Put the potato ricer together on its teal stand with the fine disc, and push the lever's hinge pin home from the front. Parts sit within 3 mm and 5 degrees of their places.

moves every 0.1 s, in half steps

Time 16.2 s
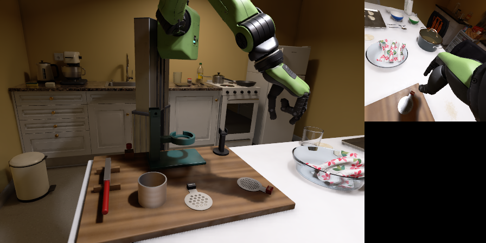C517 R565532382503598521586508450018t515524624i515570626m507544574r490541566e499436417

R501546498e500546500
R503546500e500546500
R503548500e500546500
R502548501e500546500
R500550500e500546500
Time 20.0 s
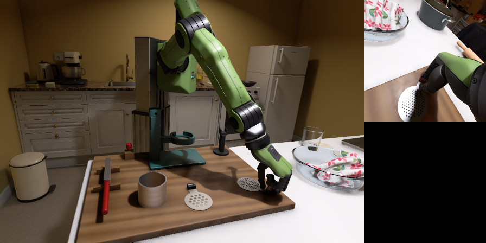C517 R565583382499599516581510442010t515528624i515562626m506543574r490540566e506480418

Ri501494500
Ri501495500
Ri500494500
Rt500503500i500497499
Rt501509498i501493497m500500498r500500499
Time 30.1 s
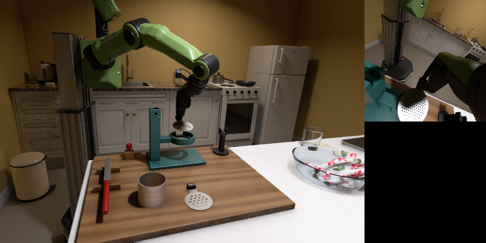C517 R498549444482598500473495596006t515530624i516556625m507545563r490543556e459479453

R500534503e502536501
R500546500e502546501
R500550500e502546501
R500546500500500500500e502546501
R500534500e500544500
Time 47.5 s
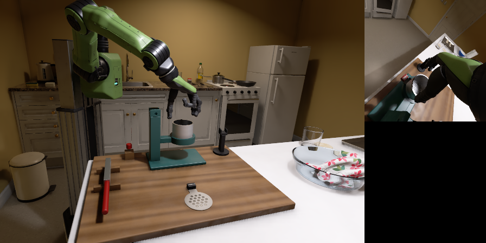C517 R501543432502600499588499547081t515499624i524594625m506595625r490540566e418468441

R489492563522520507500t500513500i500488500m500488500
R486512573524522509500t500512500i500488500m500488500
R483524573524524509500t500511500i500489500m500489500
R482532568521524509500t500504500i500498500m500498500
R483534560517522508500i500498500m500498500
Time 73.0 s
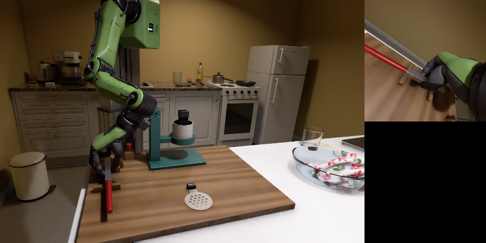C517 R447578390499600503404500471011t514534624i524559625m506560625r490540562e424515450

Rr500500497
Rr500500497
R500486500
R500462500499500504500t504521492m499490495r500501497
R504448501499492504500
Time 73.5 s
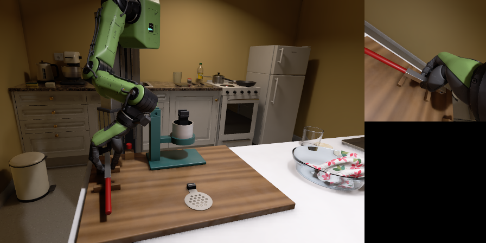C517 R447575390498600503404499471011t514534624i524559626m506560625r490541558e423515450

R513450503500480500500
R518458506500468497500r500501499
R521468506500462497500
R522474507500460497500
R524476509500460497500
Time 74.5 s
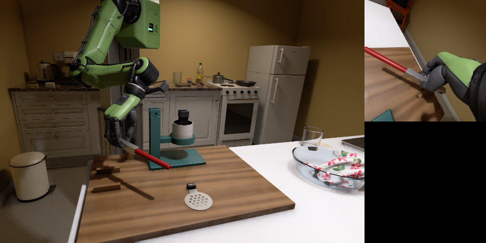C517 R459556394499600500443500418011t515534624i524559626m506559625r490542556e410514452

R528460512496464499500
R525462510494470501500i497487495m500491496r500501500
R521468509497476500500
R515478507499484502500
hold
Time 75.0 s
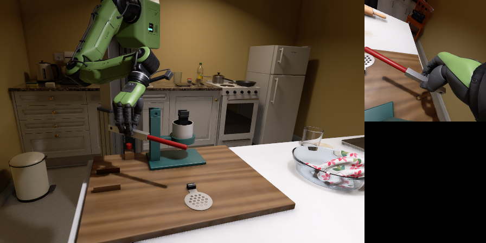C517 R464549396498600497463497407011t515534624i523559626m506559625r490543556e407513452

R504496501500498500500
hold
hold
R500496500
R500488500e497488500
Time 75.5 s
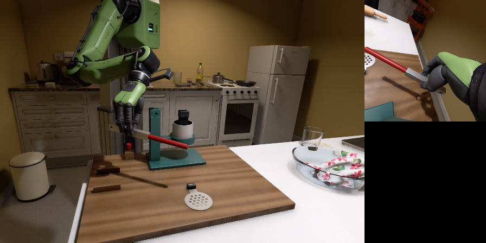C517 R464548396498600497463497407011t515534624i523559626m506559625r490543556e407513452

R500480500e499480502
R500484503e499482502
hold
hold
Rm499492497
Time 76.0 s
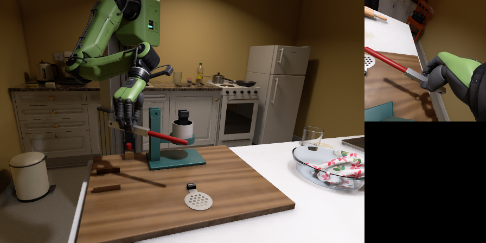C517 R464546396498600497463497407011t515534624i523559626m506559625r490543556e407510452

hold
hold
B500500505
B500500519
R503498500 B500500537
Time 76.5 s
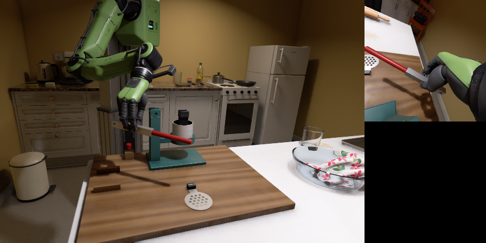C517 R466546397498600497465497406011t515534624i523559626m506559625r490543556e409510451

B500500547
B500500542
B500500525
hold
R494498501t503520493
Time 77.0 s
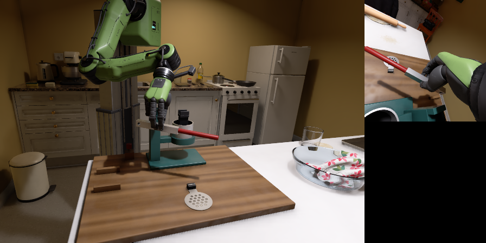C517 R484546401498600497476497403011t515534624i523559626m506560625r490543556e420510449

hold
hold
hold
hold
hold
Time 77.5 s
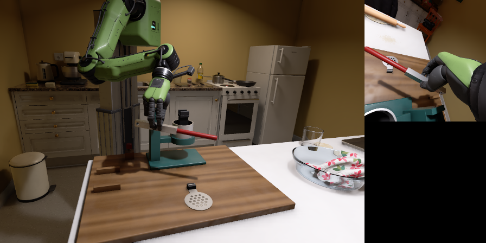C517 R483546401499600497476497403011t515534624i523559626m506559625r490543556e419510449

hold
R506494505500494500500
R517488511500486500500
R525478517500478503500
R531468522500474503500
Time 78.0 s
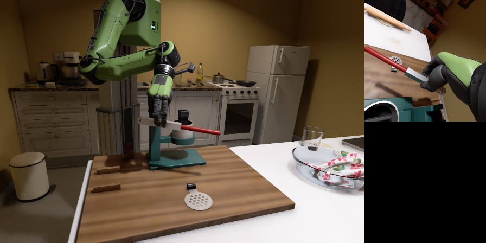C517 R486543403498600497484497401011t515534624i523559626m506559625r490543556e420511449

R536458529500470503500t502520493i498486494
R538450535499468502500
R534448547499468502500
R525452558500468503500
R515468565502470504500
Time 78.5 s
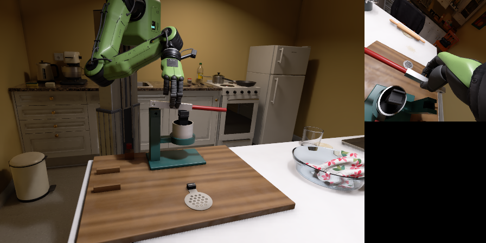C517 R494530415496600495515496401011t514533624i523558625m506559625r490543556e424512451

R505482565503474502500
R497494559504480501500
R494500546504486501500
R496502528
hold
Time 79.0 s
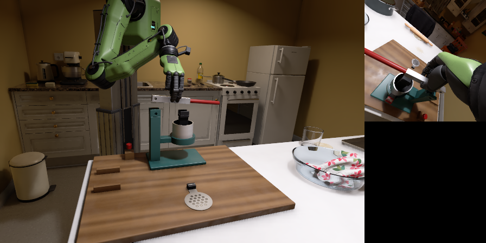C517 R493529426495600497528498404011t514533624i523558625m506559625r490543556e423516456

hold
hold
hold
hold
R502494501501502498500
R504490501501504498500t504521493
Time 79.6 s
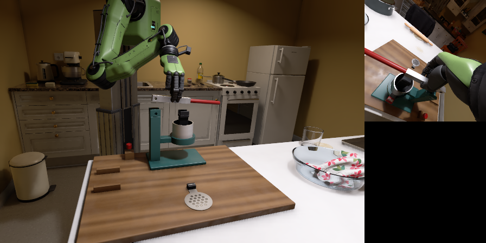C517 R494529426496600498527499404011t514533624i523558625m506559625r490543556e423516456

R506486499502506497500
R503486500501506498500
R500490500501504498500
hold
Rm500493498
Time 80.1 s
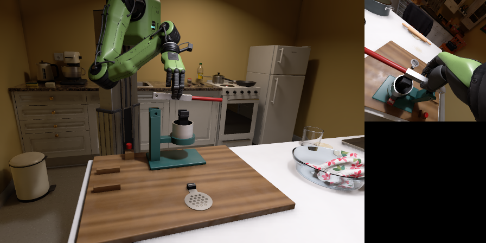C517 R494527426497600498524499403011t514533624i523558625m506559625r490543556e426516455

hold
R502500501
R502510501e500510500
R502526501e500526500
R499540502e497538500
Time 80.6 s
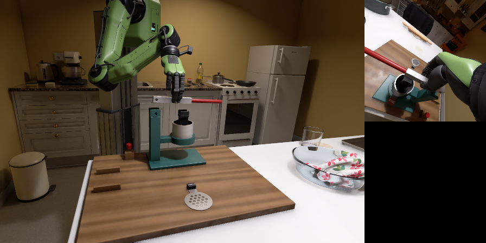C517 R494531426496600499524499403011t514533624i523558625m506559626r490543556e426518456

R500542500e500542500
R502534501e504540498
R502518501e504526498
Re501510498
hold
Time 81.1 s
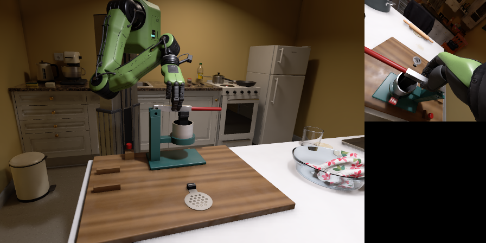C517 R495537426497600498524499403011t514533624i523558625m506559626r490543556e426525455

hold
hold
R500502500500500497500
R498504499t505521493m499492497
R497506500500500497500
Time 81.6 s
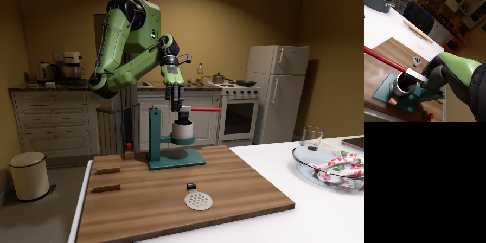C517 R494537426498600498524498403011t514533625i523558625m506559626r490543556e425525456

R499508502
R499508502
R499508502
R500506500
R500506500
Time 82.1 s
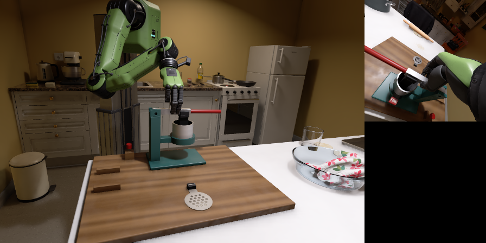C517 R494539426498600498524499403011t514533625i523558625m505559626r490543556e423525456

R499504502
R499504502
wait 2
Rt502511497i499493498m500496499
Rt500499500i500499500m500499500
Rt500499500i500501500m500501500
Rt500498500i500503500m500503500
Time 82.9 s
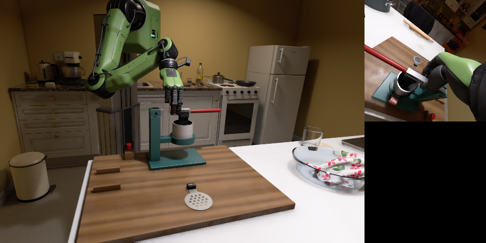C517 R494540426498600498524498403014t514531625i523559626m506560626r490543556e422525456

Rt500497500i500504500m500504500
Rt501493500i500508500m500508500r500499502
Rt501495500m500506499r500498506
Rr500497507
Rr500499506
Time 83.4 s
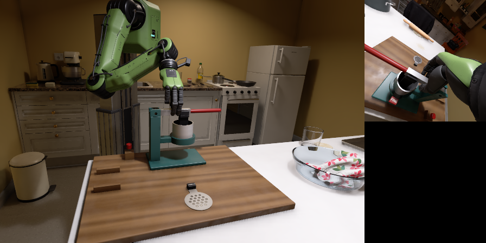C517 R494540426498600498524499403028t515525625i523568625m506568625r490541561e422525456

Rm501500500r500500504
hold
Rr500500502
hold
hold
R500480500497500500500
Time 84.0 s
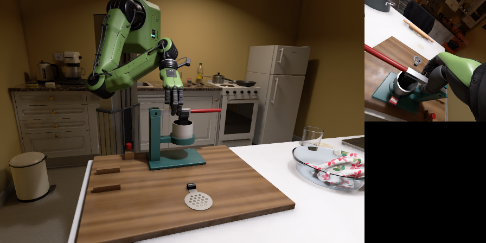C517 R494540426498600498524499403028t515525625i523568626m507568625r490541566e422525456

R503460500494498501500
R513454493495492503500
R527464485494484508500t500497500i500504500m500504500
R539478483497476513500
R544490484501472518500t500497500
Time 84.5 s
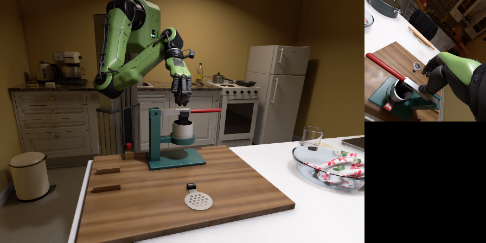C517 R498531423494600494534496406034t515523625i523571626m507571625r490541566e431524453

R543496488504470521500
R538500497504470521500
R529502508502468517500
R520502516500468516500
R505502522499470512500
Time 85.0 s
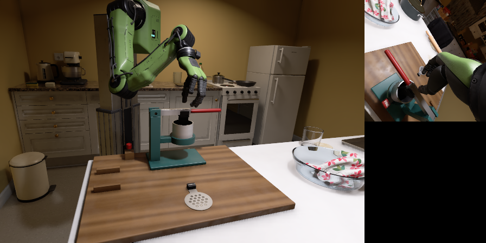C517 R507531424478597491561507421036t515521625i523572626m507572625r490541566e444525456

R493500522495474509500
R485498519494478508500
R484496513495484506500
R491498505496492505500
hold
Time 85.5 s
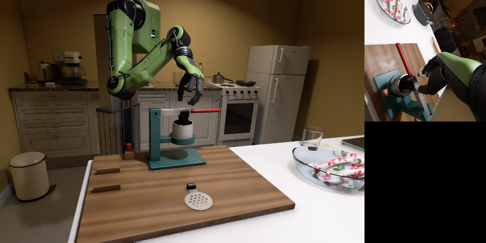C517 R504530427474595484571508430036t515521625i523572626m507572625r490541566e441527458

R500500500500500500500
hold
B500500499
B500500491
B500500476
B500500458
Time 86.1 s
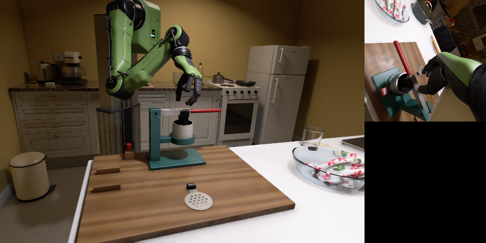C517 R501530425473595484569508428036t515521625i523572626m507572625r490541566e439527458

B500500444
R496500499 B500500435
B500500429
B500500430
B500500435
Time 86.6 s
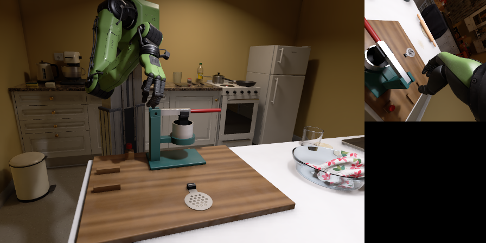C517 R474530414471595490553507415036t515521625i523572626m507572625r490541566e418527459

B500500444
B500500456
B500500474
R503498500
R504498501
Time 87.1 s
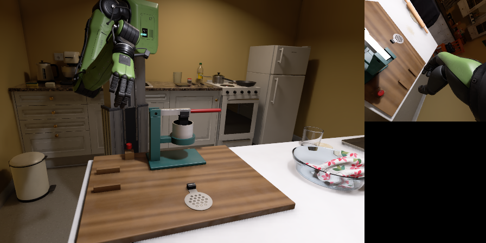C517 R452530409470595495539507408036t515521625i523572626m507572625r490541566e406527462

hold
hold
hold
R500518510501500496500
R502540520501502493500
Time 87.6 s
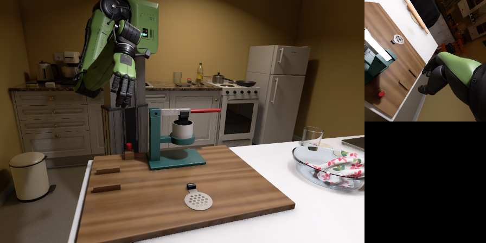C517 R453531410471595495539507408036t515521625i523572626m507572625r490541566e406527463

R505558529500502487500
R506568535501504483500
R502580542501504480500
R500586546503506477500
R500580546503506477500
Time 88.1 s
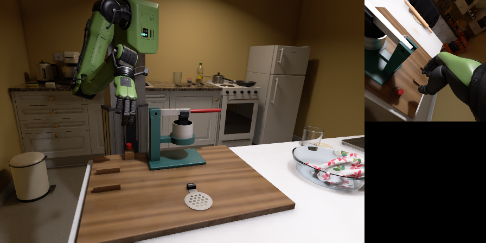C517 R454550419485599497537503407036t515521625i523572626m507572625r490541566e395532479

R499570540503506480500
R498558534502506481500
R497544526502504484500
R498524516
R501510506
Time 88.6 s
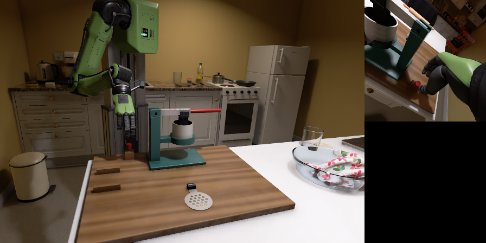C517 R454564427500600499533500406036t515521625i523572626m507572625r490541566e386532491

hold
hold
hold
hold
R500504500
R500508500
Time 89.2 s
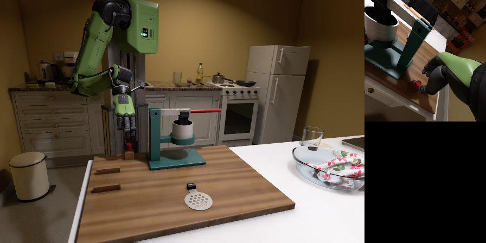C517 R454564427500600500533500406036t515521625i523572626m507572625r490541566e386532492

R500516500500498500500
R498520499
R498524499500498500500
R500522500500498500500t500504500i500496500m500496500
R500522500500498500500t501506499i500498499m500498499
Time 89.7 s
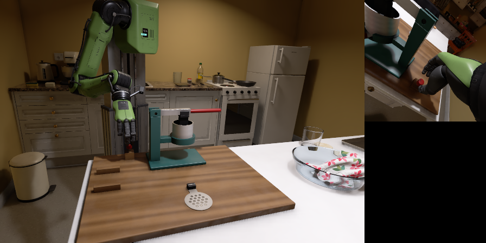C517 R454569427500600500534500406036t515522625i523572626m507572625r490541566e386532493

R500520500500498500500t500503500i500497500m500497500
R500518500500498500500t500505499i500498500m500498500r500500499
R500514500500498500500t500499500r500499500
R502508501t500499500
hold
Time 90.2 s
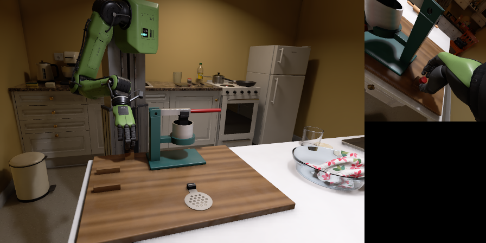C517 R454573427500600500536500407027t515526624i523568625m507568625r490540566e386533494

R500500500
R500500500r500501500
Rt500504500i500496500m500496500
Rm500495500
Rt500504500i500495500m500495500
Rt500504500i500495500m500495500
